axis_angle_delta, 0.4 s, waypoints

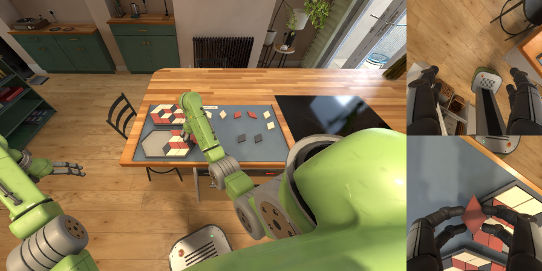R 552 -182 62, 0 0 -100, -12 99 0, 27, tips 18 -23 131, 18 20 131, -18 20 131, -18 -22 131. L 508 382 153, 0 0 -100, 29 -96 0, 126, tips 18 74 147, 18 -74 147, -18 -74 147, -18 74 147. Base. Head -25 53. Camera 102 -30 710, 55 -25 -80, -42 -91 0

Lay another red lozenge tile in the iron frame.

right position: 1.4 14.3 -0.3; rotation: 0.02 -0.01 1.00 19.6; gripper: 1.1; thumb: 0.0 0.6 -0.3; index: 0.0 -0.9 -0.4; middle: 0.0 -0.8 -0.4; ring: 0.0 1.0 -0.4
left position: 0.0 0.0 0.0; rotation: -1.00 0.06 0.04 0.1
base: 0.0 0.0 0.0
